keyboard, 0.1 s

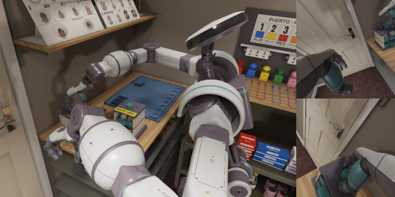R -379 723 1082, 0 100 -1, -100 0 3, 55, tips 22 19 154, 33 93 154, 9 95 155. L -271 627 606, -1 100 0, 96 1 -29, 60, tips 21 -18 153, 30 -98 155, 6 -98 155. Base. Camera 931, 3 51 86, 100 -5 0

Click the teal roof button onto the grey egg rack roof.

R> d7 r13 w2 z5 index 0 3 1 middle 0 2 0 L> x1
